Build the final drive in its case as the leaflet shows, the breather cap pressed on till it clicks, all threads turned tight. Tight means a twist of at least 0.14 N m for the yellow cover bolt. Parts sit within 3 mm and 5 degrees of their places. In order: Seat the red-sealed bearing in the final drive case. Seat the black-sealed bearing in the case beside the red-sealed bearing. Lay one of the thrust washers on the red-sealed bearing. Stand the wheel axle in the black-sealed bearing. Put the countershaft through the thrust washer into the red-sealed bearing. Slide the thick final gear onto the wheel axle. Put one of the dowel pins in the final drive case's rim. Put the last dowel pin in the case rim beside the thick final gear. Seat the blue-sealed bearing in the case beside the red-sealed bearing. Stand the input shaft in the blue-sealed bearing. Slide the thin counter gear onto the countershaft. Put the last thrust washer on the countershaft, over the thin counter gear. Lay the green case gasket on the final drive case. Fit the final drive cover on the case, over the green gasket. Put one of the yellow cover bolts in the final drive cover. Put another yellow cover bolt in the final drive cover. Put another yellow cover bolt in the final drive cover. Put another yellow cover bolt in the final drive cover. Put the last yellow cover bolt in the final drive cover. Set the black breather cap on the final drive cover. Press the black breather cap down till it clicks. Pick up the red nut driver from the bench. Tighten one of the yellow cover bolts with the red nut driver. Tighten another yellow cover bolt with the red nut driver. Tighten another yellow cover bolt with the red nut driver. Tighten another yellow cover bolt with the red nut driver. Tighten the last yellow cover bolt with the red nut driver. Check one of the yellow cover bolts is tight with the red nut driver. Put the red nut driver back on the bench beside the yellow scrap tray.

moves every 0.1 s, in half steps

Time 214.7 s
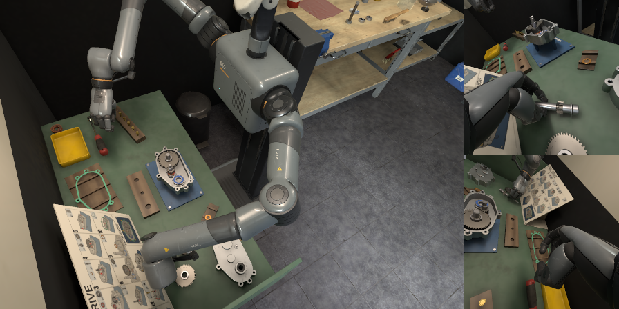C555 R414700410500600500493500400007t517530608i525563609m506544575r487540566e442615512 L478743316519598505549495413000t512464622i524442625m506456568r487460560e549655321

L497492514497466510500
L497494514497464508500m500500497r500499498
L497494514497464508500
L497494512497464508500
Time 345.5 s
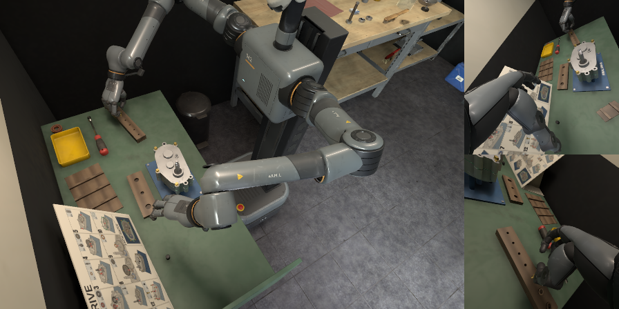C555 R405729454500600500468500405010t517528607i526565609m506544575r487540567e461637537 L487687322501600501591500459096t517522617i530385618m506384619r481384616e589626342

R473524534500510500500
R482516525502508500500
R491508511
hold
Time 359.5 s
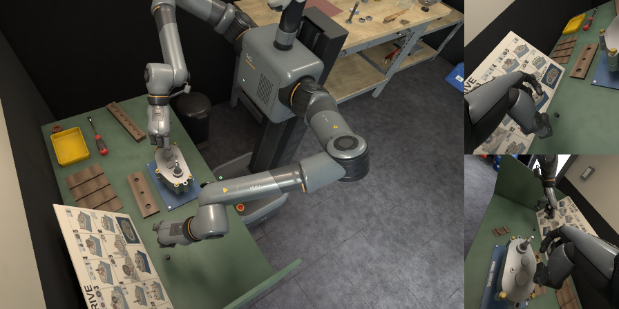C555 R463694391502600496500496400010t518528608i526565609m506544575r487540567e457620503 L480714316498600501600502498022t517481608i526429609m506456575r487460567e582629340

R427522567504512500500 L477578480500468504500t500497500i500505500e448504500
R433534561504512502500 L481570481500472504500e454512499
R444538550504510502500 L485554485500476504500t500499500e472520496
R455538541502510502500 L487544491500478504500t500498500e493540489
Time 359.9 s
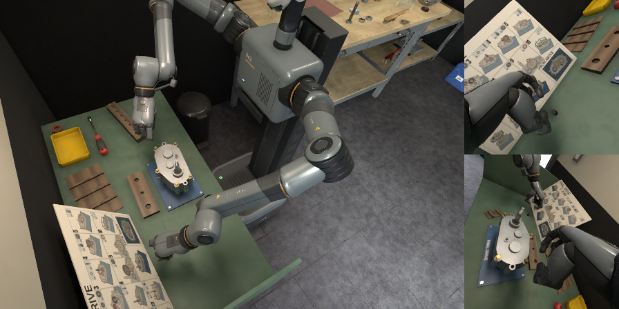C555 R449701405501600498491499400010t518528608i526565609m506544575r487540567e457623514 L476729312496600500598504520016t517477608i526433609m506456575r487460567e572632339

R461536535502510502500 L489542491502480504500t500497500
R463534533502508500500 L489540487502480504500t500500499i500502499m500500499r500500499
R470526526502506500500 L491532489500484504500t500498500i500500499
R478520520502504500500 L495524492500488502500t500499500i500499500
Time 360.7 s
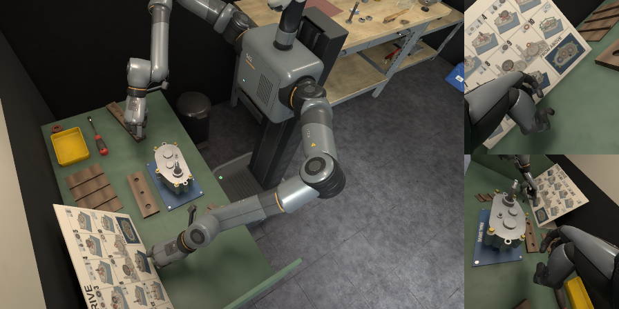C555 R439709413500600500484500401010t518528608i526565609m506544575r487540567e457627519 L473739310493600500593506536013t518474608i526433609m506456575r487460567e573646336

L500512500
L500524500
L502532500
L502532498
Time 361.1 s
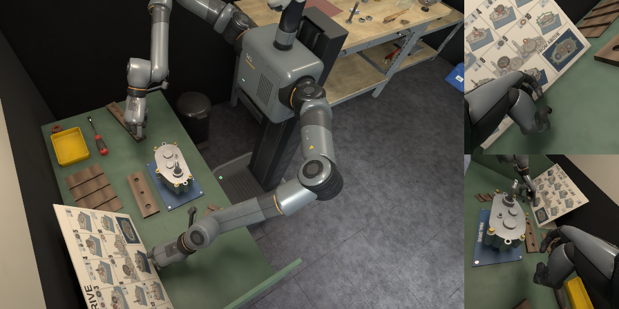C555 R439709413500600500485500401010t518528608i526565609m506544575r487540567e457627519 L473743310493600500593506536013t518474608i526433609m506456575r487460567e573649336

L502528500
L500522500
R500500502 L500516500
L500514500
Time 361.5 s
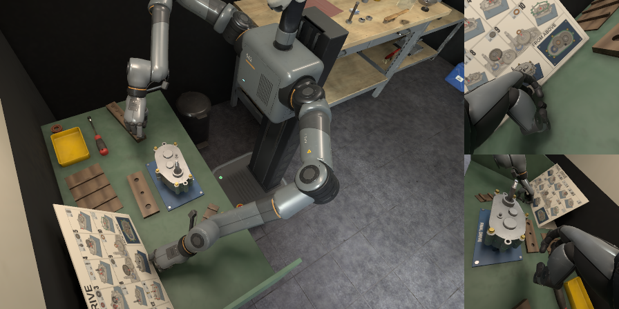C555 R439709413500600500485500401010t518528608i526565609m506544575r487540567e457627519 L473748310493600500593506536013t518474608i526433609m506456575r487460567e572654336

L500508500
hold
hold
L500504500t500498500i500503500
Lt500496500i500505500
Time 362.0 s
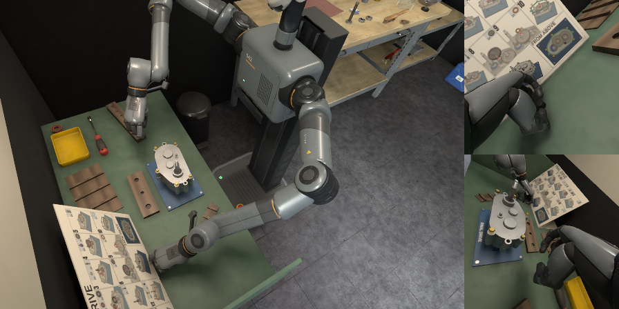C555 R439709413500600500485500401010t518528608i526565609m506544575r487540567e457627519 L473749310493600500593506536012t517474607i526433609m506456575r487460567e572655336

Li500505500
Li500505500
Lt500498501i500505500
Li500505500
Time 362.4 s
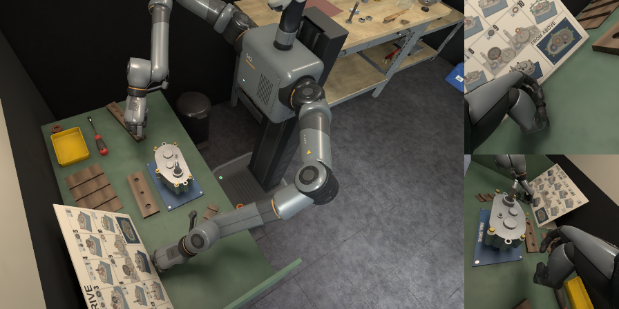C555 R439709413500600500485500401010t518528608i526565609m506544575r487540567e457627519 L473749310493600500593506536005t518470607i525440609m506456575r487460567e572655336

Lt500498501i500505500
Lt500498500i500505499
Lt500501500i500501499r500500499
Lt500499499i500502498m500500498r500500497
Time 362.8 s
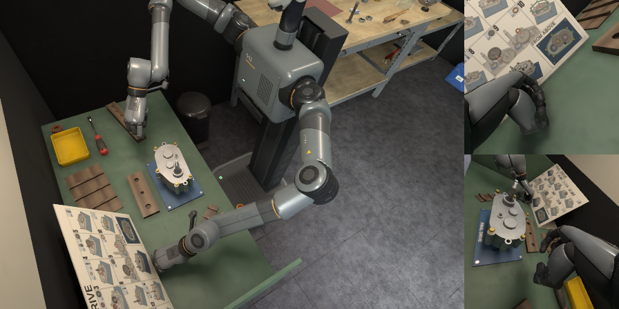C555 R439709413500600500485500401010t518528608i526565609m506544575r487540567e457627519 L473749310493600500593506536003t517469607i525444609m506456575r487460567e572655336

Lm500500497
Lt500497500i500503499m500500497r500500497
Lt500497500m500500497r500500497
L500496500m500500497r500500497
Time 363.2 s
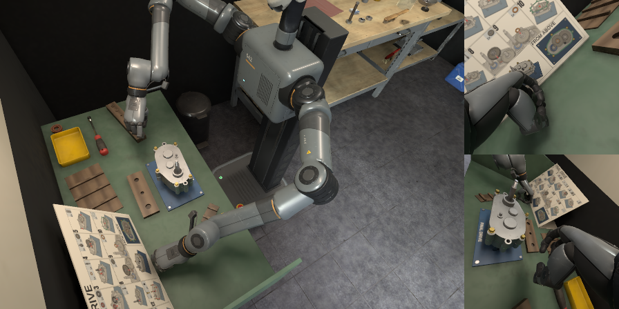C555 R439709413500600500484500401010t518528608i526565609m506544575r487540567e457627519 L473749310493600500593506536002t517469607i525444609m506456571r487460563e572655336

L500490500i500503499m500500497r500500497
L500480500t501496499i500504499m500500497r500499498
L500472500
L500466500
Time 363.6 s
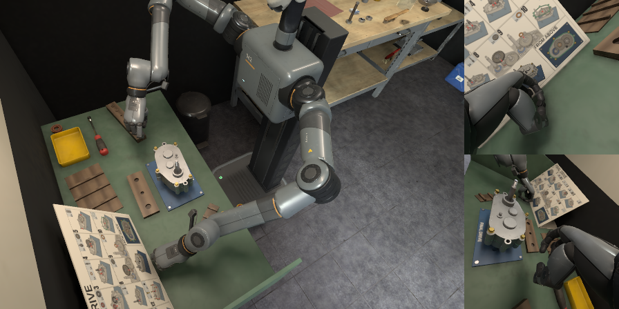C555 R439709413500600500484500401010t518528608i526565609m506544575r487540567e457627519 L473746310493600500593507536002t517468607i525444610m506456568r487459560e573652336

L502468500
L500480500
L500494500
hold
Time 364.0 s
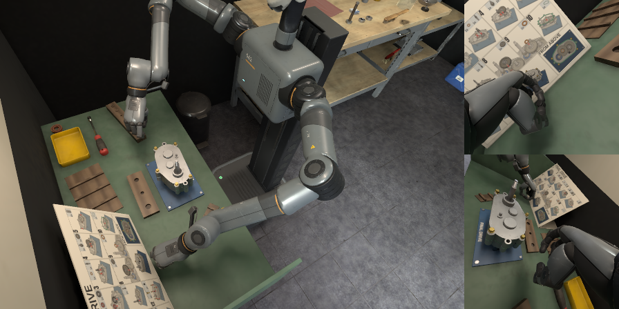C555 R439709413500600500485500401010t518528608i526565609m506544575r487540567e457627519 L473741310493600500593506536002t517468607i525444610m506456567r487459560e574648336

hold
L500488506500502500500
L501476514
L500462522500504500500e510470503
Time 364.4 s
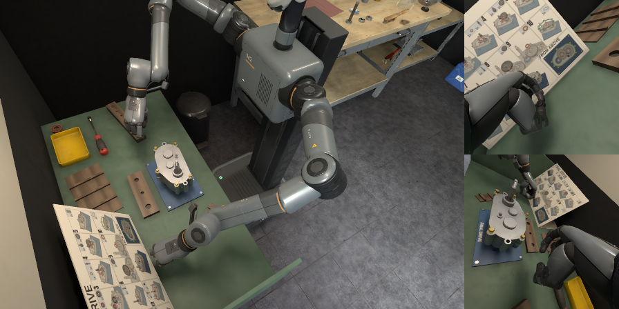C555 R439709413500600500485500401010t518528608i526565609m506544575r487540567e457627519 L473738312493600500594506535002t517468607i525444610m506456567r487459560e575646336

L500450528500506500500e512460505
L499436536500508500500e511448509
L501426544500510500500e519444511
L500414548500512500500e525448512
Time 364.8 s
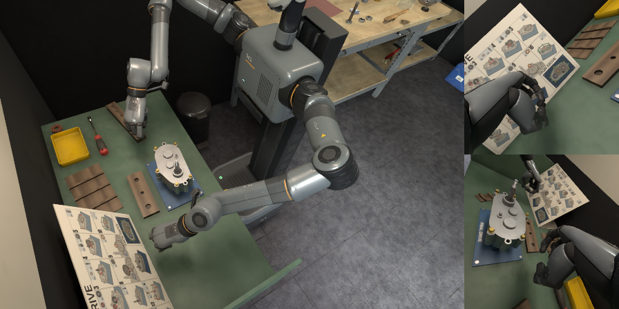C555 R439709413500600500485500401010t518528608i526565609m506544575r487540567e457627519 L473723320492600500596507528002t517468607i525444610m506456567r487459560e578636338

L500412550502512500500e527452514
L500412552502512500500e527458514
L500410554502512500500e527464514
L500410556500512500500
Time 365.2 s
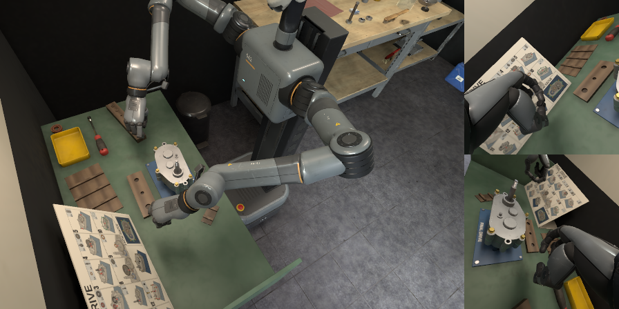C555 R439709413500600500485500401010t518528608i526565609m506544575r487540567e457627519 L473704331491600502598508520002t517468607i525444610m506456567r487459560e584627341

L499416560500514500500
L499432572502514500500
L498452584502512500500
L499476592500512500500
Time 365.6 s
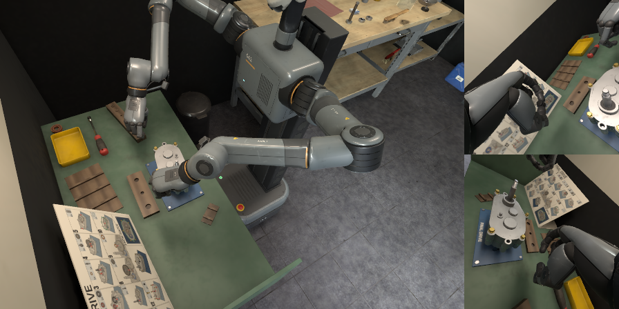C555 R439709413500600500485500401010t518528608i526565609m506544575r487540567e457627519 L473690348491600503599509510002t517468607i525444610m506456567r487459560e589624343

L498492600500512500500e492488503
L500500604502514502500e486488503
L500500604502516502500
L500502602502518502500
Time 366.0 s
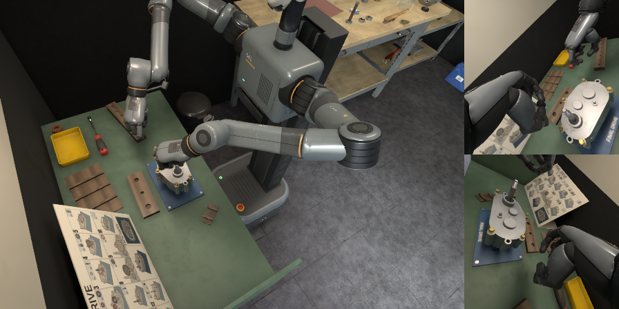C555 R439709413500600500485500401010t518528608i526565609m506544575r487540567e457626519 L472690370490599504600510499002t517468607i525444610m506456567r487459560e586622343

L500504600502516502500
L499518598502516502500
L499538588500516502500
L501562560500512502500e456522493
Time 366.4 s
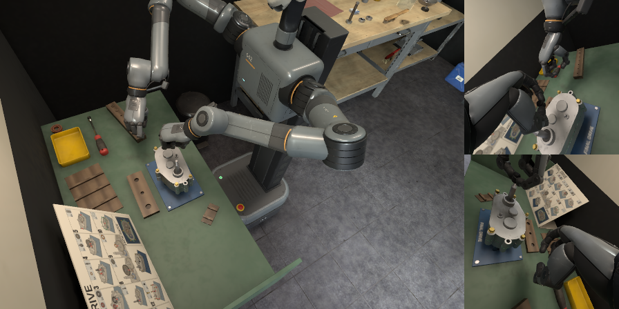C555 R439709413500600500485500401010t518528608i526565609m506544575r487540567e457627519 L472696390489599505599511487002t517468607i525444610m506456567r487459560e578622342

L500576528502506500500
L501574508502504500500
L500562500
L502546500
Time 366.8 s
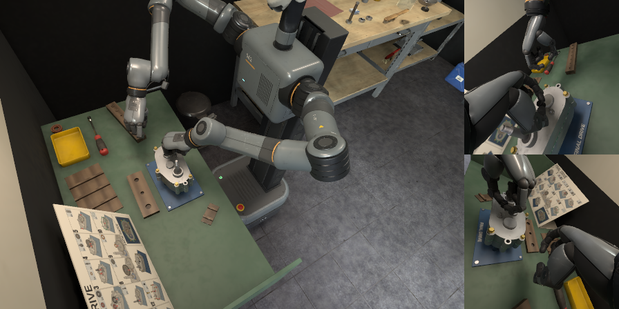C555 R439709413500600500485500401010t518528608i526565609m506544575r487540567e457627519 L472711392490599506598511485002t517468607i525444610m506456567r487459560e571631340

L502532500
L500516502
hold
hold
hold
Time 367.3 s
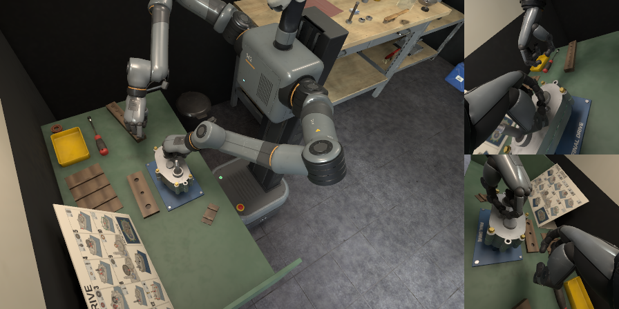C555 R439709413500600500484500401010t518528608i526565609m506544575r487540567e457627519 L472714393489599506598511485002t517468607i525444610m506456567r487459560e570634339

L502504500500502502500
L502508500500502504500
L500508500
L500506500
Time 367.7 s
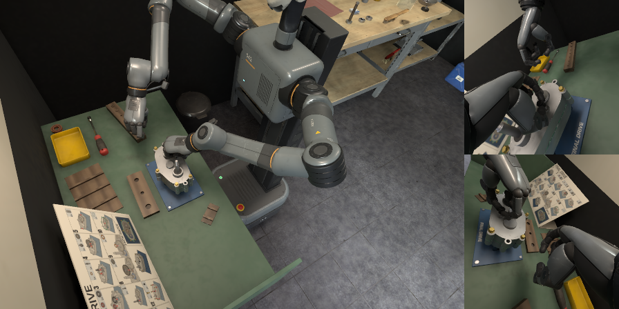C555 R439709413500600500485500401010t518528608i526565609m506544575r487540567e457627519 L472715393488599506598513484002t517468607i525444610m506456567r487459560e571636338

L500504500
L498502500498500500500
L500500500
L502500500
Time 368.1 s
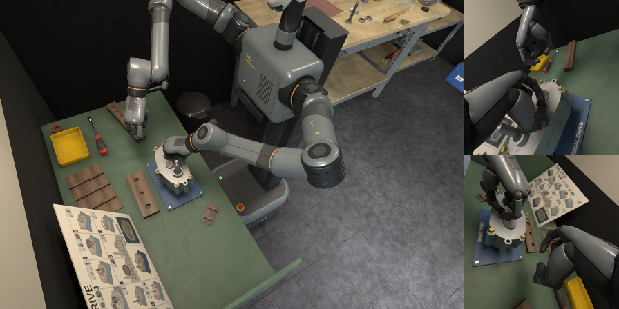C555 R439709413500600500485500401010t518528608i526565609m506544575r487540567e457627519 L472716393488599505598513484001t517468607i525445609m506456567r487459560e570636338

L500502500i500504498r500500499
hold
hold
hold
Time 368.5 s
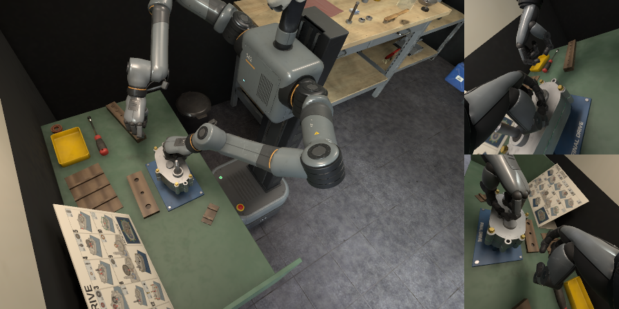C555 R439709413500600500485500401010t518528608i526565609m506544575r487540567e457627519 L472716393488599505598513484001t517468608i525445609m506456567r487459559e570636338

L500502500
hold
hold
hold
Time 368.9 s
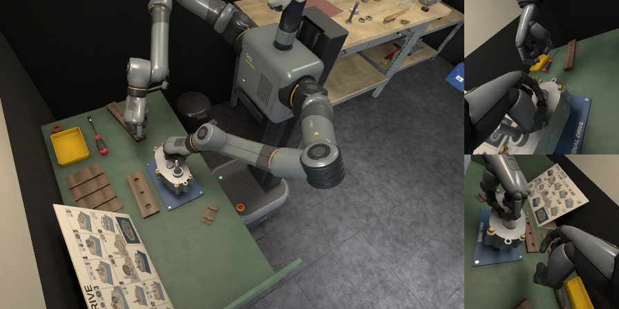C555 R439709413500600500485500401010t518528608i526565609m506544575r487540567e457627519 L472716393488599505598513484001t517468608i525445609m506456567r487459559e570637338

Lt500498499i500502499
Lt500499500i500501500
Lt500501500i500499500
Lt500502500i500498500
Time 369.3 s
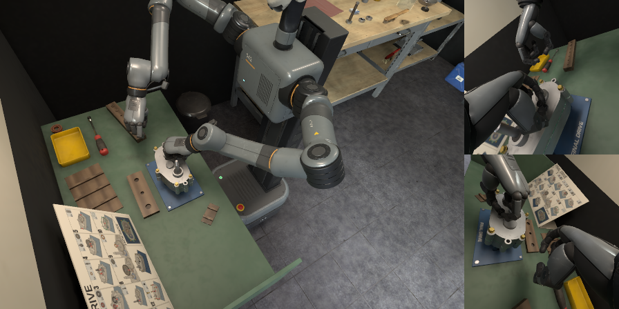C555 R439709413500600500485500401010t518528608i526565609m506544575r487540567e457627519 L472716393488599505598513484003t516469608i525444610m506456567r487459559e570637338

Lt500502499i500498499
Lt500503500i500497500
Lt501507500i501490499m500500503r500501503
Lt501505500m500500505r500501505
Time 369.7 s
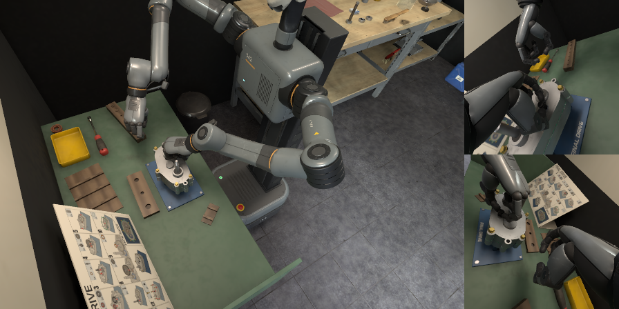C555 R439709413500600500485500401010t518528608i526565609m506544575r487540567e457627519 L472716393488599505598513484009t516473608i525440609m506456568r487459560e570637338

Lt501501500i501494500m500500506r500501506
Lt500498500i500498500
L500496500m500500503r500500503
L500490500
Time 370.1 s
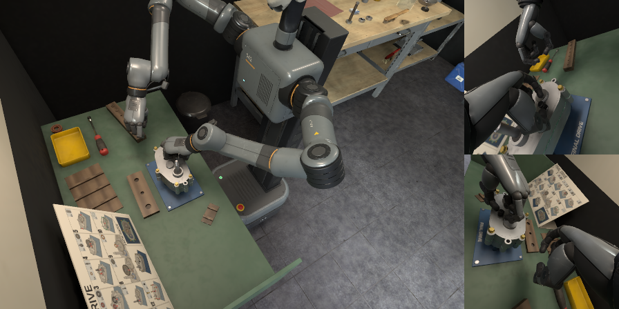C555 R439709413500600500485500401010t518528608i526565609m506544575r487540567e457627519 L472716393488599505598513484013t517474608i526434609m506456574r487460566e570636338

L502484500
L502482500
L500480500
L500474500
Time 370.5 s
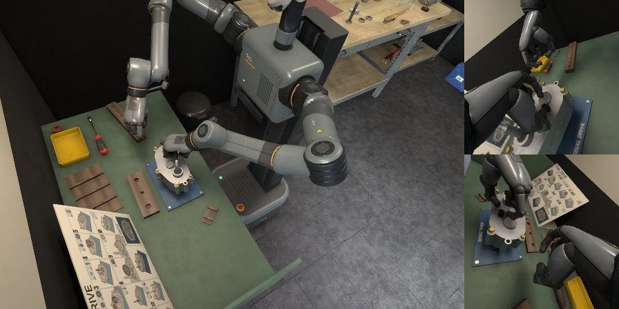C555 R439709413500600500485500401010t518528608i526565609m506544575r487540567e457627519 L472712392488599505598513484013t517474608i526434609m506456575r487460567e572634339

L500468500
L500468500e507472509
L500476500
L500488502
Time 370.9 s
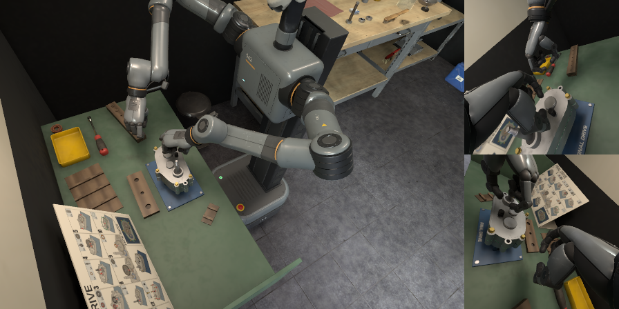C555 R439709413500600500484500401010t518528608i526565609m506544575r487540567e457627519 L472706392488599505598513484013t517474608i526434609m506456575r487460567e573629340

hold
hold
hold
Lt504498501i500497502m500500501
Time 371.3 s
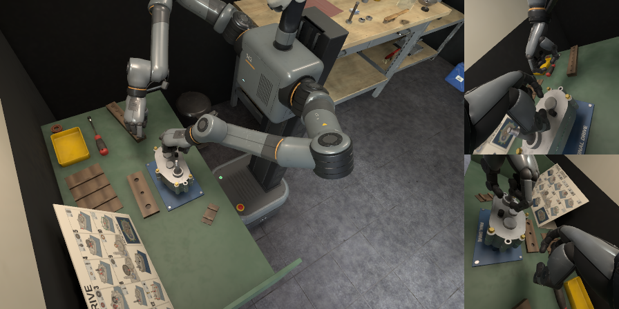C555 R439709413500600500485500401010t518528608i526565609m506544575r487540567e457627519 L472706392488599505598513484013t517474608i526434609m506456575r487460567e573629340

Lt524486503i501483509m500501515r500501507
Lt543468497i505450505m500471545r500491533
Lt545450483i506438493m500419543r497450552
Lt525442468i506444480m500398514r492407531
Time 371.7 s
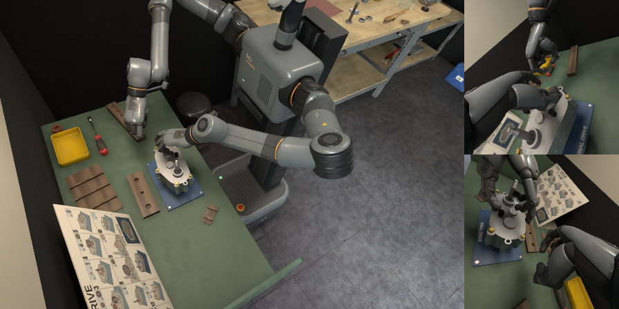C555 R439709413500600500485500401010t518528608i526565609m506544575r487540567e457627519 L472706393488599505598513484028t566438602i531378613m506408626r486437613e573629340

Lt497449468m500422487r491405497
Lt487469479i501488489m500465481
Lt489488492i500501500m500492494
Lt496505504i497523519m500521512r500503503
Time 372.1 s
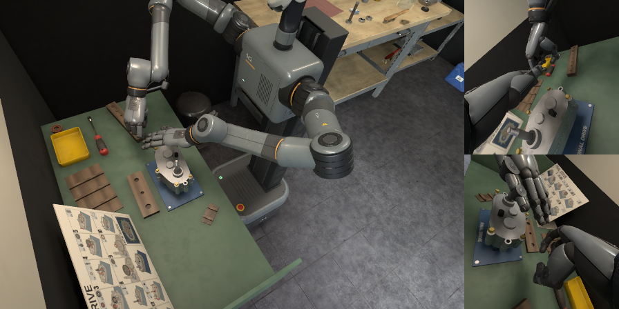C555 R439709413500600500485500401010t518528608i526565609m506544575r487540567e457627519 L472706393488599505598513484024t559398575i533362602m506353607r478357598e573629340

Lt496521511i494552528m500568515r504543521
Lt487534512i492574521m500596483r508588506
Lt474544505i493570506m500578457r507590468
Lt470540497m500538455r504559451
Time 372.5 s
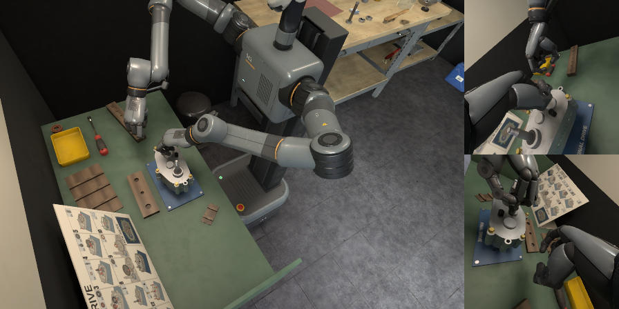C555 R439709413500600500485500401010t518528608i526565609m506544575r487540567e457627519 L472706392488599505598513484000t541436586i525441627m506453590r487452594e573629340

Lt479524495r501519463
Lt489512495i500504499m500501492
Lt491504496r500501494
L500500500500500498500t491505495i501494502r500500496
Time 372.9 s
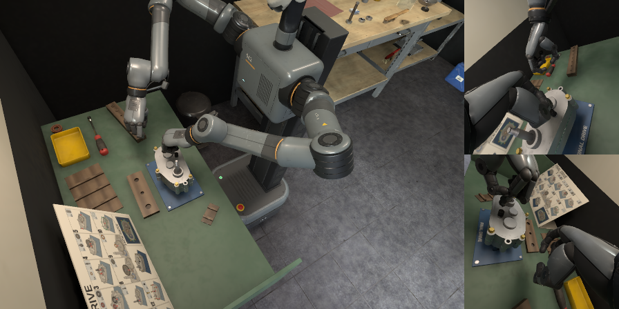C555 R439709413500600500485500401010t518528608i526565609m506544575r487540567e457627519 L472706392488599505598513484000t534453586i523460621m506456575r487460569e573629340

L502498498498500494500t491503495i500495502
L502498498497500490500t491504496
L500496498495500488500t492504495
L500496498493500487500t492505496i501490504
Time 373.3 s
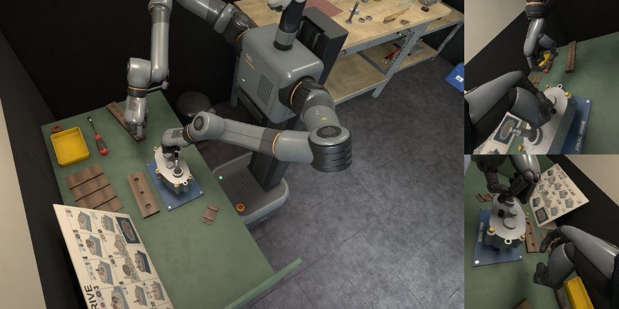C555 R439709413500600500485500401010t518528608i526565609m506544575r487540567e457627519 L473705392496600503599505484000t534454586i523464619m506456575r487460567e571625342

L500498498495500488500t492505495i501489504
L500498498t492505496
Lt493504495i501489505
Lt497500497i500497501
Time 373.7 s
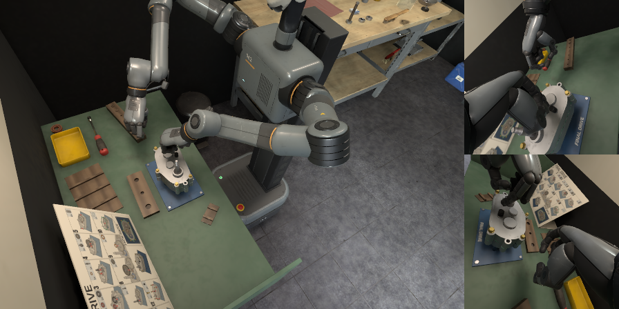C555 R439709413500600500485500401010t518528608i526565609m506544575r487540567e457627519 L473705391500600501599500484000t527459582i523454623m506456575r487460567e569622344

hold
Lt498498498i500500501
hold
Lt499499499i500502500
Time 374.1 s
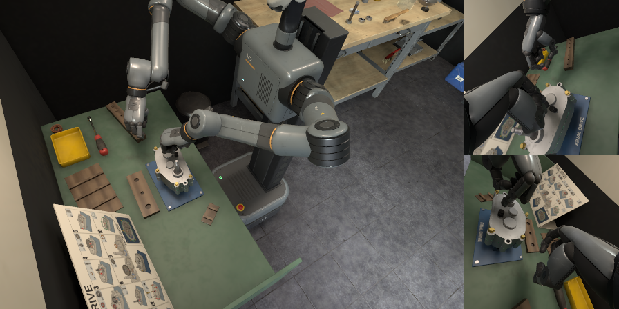C555 R439709413500600500485500401010t518528608i526565609m506544575r487540567e457627519 L473705392500600501599500484000t525457581i523453624m506456575r487460567e569622344

Lt499499499i500499500
Li500499500
hold
Lt500499499i500498501
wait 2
Li500501500
Li500501500
Lt499499500
hold
